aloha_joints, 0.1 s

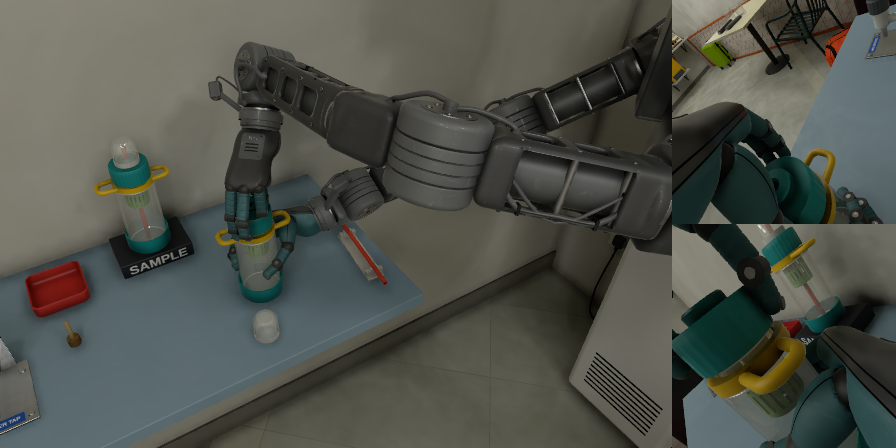R joints 55 -13 -67 50 14 -17 109, 630 312 70, 6 93 -35, 100 -7 0, 48, tips 14 13 124, 21 73 125, 4 77 125, -13 81 122. L joints 105 27 -112 65 84 -111 135, 627 302 166, -1 1 -100, 24 -97 -1, 68, tips 14 -3 125, 24 -86 125, 6 -85 126, -10 -40 66. Torso joints 254. Base. Camera 231 874 727, 31 -70 -65, -92 -40 0
[1.840, 0.468, -1.961, 1.141, 1.460, -1.929, 2.364, 0.71, 0.014, -0.003, 0.125, 0.024, -0.086, 0.125, 0.006, -0.085, 0.126, -0.010, -0.040, 0.066, 0.952, -0.228, -1.168, 0.868, 0.238, -0.296, 1.903, 0.50, 0.014, 0.013, 0.124, 0.021, 0.073, 0.125, 0.004, 0.077, 0.125, -0.013, 0.081, 0.122, 0.254, 0.000, 0.000, 0.000]

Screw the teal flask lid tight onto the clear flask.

[1.831, 0.336, -2.065, 0.872, 1.687, -2.013, 2.589, 0.67, 0.015, -0.002, 0.125, 0.024, -0.081, 0.125, 0.006, -0.080, 0.125, -0.010, -0.040, 0.066, 0.947, -0.227, -1.166, 0.871, 0.233, -0.297, 1.904, 0.34, 0.015, 0.041, 0.119, 0.020, 0.056, 0.121, 0.004, 0.066, 0.122, -0.012, 0.076, 0.121, 0.255, 0.000, 0.000, 0.000]
